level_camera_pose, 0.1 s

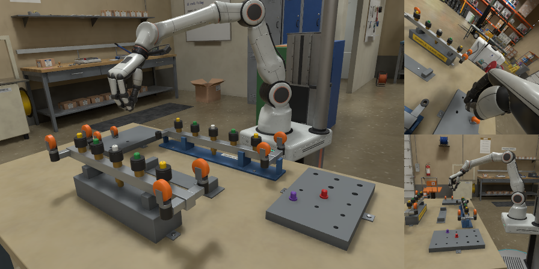R -284 240 1042, -5 100 -5, -64 -7 -77, 0, tips 21 61 176, 34 73 178, 9 73 177, -14 57 89, -30 57 80. Base. Camera 402, -2 33 94, 100 5 0
R429560510495600495436493423000t500500500i500500500m500500500r500500500l500500500 B500500500

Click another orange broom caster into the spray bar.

R423561514495600495436494423011t500486500i500512501m500513500r500500502l500499503
